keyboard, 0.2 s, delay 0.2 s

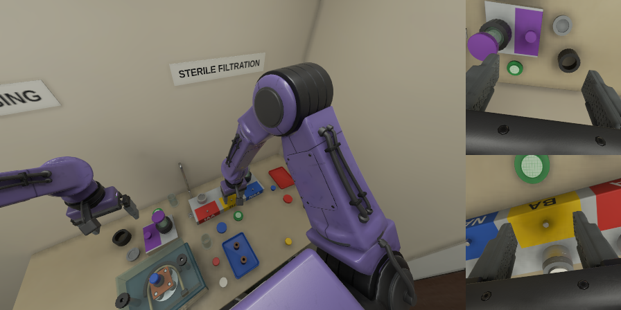R 0 609 371, -3 100 6, -92 0 -40, 64. L -349 462 203, 0 100 0, -90 0 -43, 94. Base. Camera 696, 0 69 73, 100 0 0

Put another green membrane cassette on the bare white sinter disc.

R> d4 f7 s5
